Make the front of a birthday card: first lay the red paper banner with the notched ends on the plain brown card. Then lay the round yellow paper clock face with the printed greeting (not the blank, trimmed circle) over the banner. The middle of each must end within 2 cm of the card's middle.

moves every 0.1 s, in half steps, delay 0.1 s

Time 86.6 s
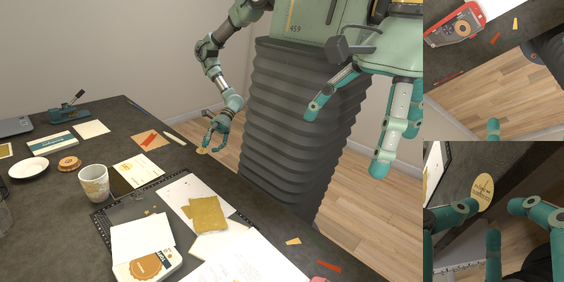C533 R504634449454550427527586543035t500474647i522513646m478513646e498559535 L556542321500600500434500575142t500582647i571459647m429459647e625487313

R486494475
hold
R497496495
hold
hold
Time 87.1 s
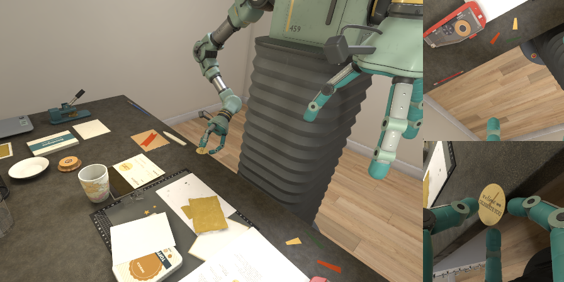C533 R501634445455550426527586543035t500474647i522513646m478513646e497559533 L555542321500600500434500575142t500582647i571459647m429459647e625487313

hold
Rt500505500i496498500m504498500
hold
Rt500505500i496498500m504498500
Rt500505500i496498500m504498500
Rt500505500i496498500m504498500
Rt500505500i496497500m504497500
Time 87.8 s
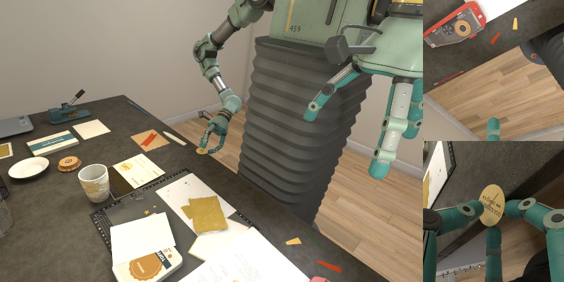C533 R501634445455550427527586543024t500481647i517510646m482510646e497559533 L555542321500600500434500575142t500582647i571459647m429459647e625487313

Rt500505500i496497500m504497500
Rt500505500i496497500m504497500
Rt500505500i496497500m504498500
Rt500505500i496497500m504498500
Rt500505500i496497500m504498500
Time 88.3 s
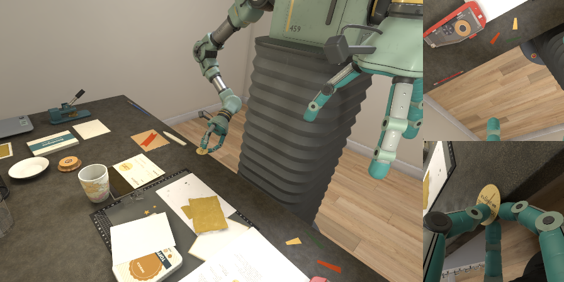C533 R501634445455550427527586543010t500489647i512507647m488507647e497559533 L555542321500600500434500575142t500582647i571459647m429459647e625487313

Rt500505500i495497500m505497500
Rt500506499i495497499m505497499
Rt500504499i494496499m506496499
Rt500502499i494495499m506496499
Rt500502498i496496498m507495498
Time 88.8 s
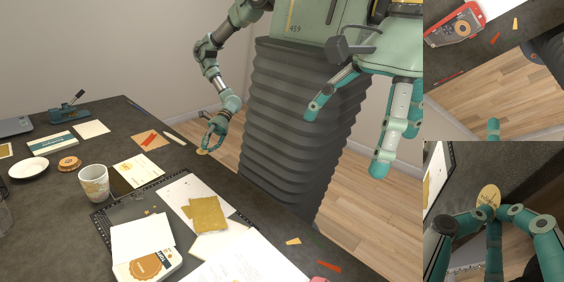C533 R501634445454550427527586543004t500491648i508506648m491506648e497559533 L556542321500600500434500575142t500582647i571459647m429459647e625487313

Ri499497498m508495498
Rt500508497i494495496m506495496
Rt500510497i492494496m507495495
Rt500509496
hold
Rt500508496
hold
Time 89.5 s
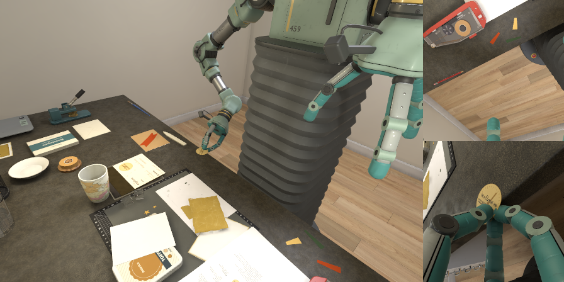C533 R501634445454550427527586543001t500491648i506505648m494505648e497559533 L555542321500600500434500575142t500582647i571459647m429459647e625487313

hold
R500486500
R500474500
R495454493
R490442486
R488438478
R486444475t500509496m508494495
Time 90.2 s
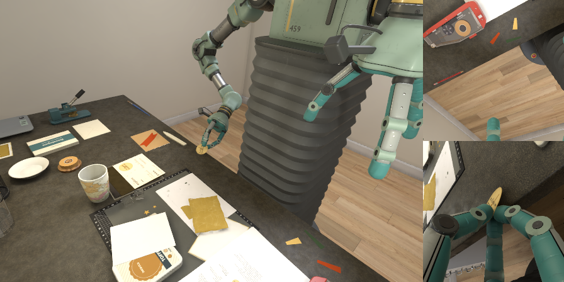C533 R500628444455550427527586543001t500491648i506505648m494505648e495557534 L555542321500600500434500575142t500582647i571459647m429459647e625487313

R491462482i492493495
hold
R500492498498500502500i491493495
Ri491493494m509493494
hold
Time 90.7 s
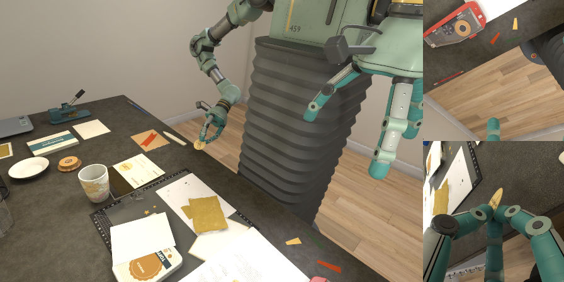C533 R498621441454550427527586543001t500491648i506505648m494505648e493554534 L555542321500600500434500575142t500582647i571459647m429459647e625487313

Rt500510495i491493494
Ri491493494
R495496503500508500500m509493494e497504493
R485496505500522500500i490492494
R472494507500536500500m510492493
R461492511500544500500
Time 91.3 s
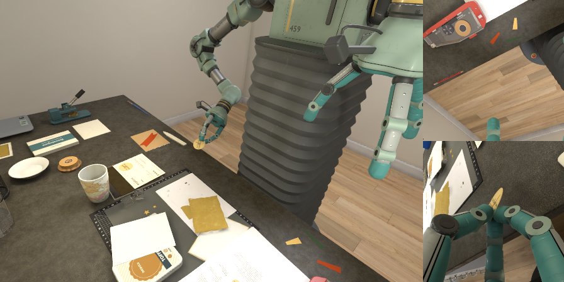C533 R497621441452549428528587541000t500491648i506505648m494505648e493555534 L555542321500600500434500575142t500582647i571459647m429459647e625487313

R451490516500546500500t500511495i490492493
R440490520500548500500i489492493
R427490524500548500500m511492493
R416488526500548500500
R405486530502548500500
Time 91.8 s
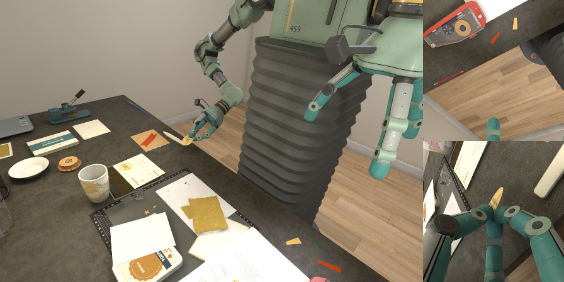C533 R487620445432550446539587530000t500492648i505505648m494505648e498560533 L556542321500600500434500575142t500582647i571459647m429459647e625487313

R401484531500548500500t500511494
R399486529500548500500i488491492m512491492
R401490529500548500500t500512494e496512477
R408496526500548500500e499520469
R415502523500550500500e503528460
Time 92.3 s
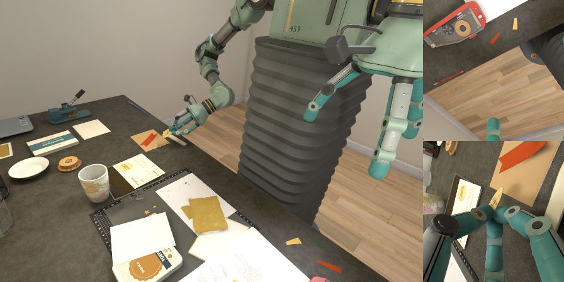C533 R467618451418550471547587516000t500491648i505505648m494505648e499562531 L555542321500600500434500575142t500582647i571459647m429459647e625487313

R428512518500550500500
R439518513500548500500i487491492
R454522508500548500500m513491491
R465522504500548500500t500513493i487490491
R477518502500540500500
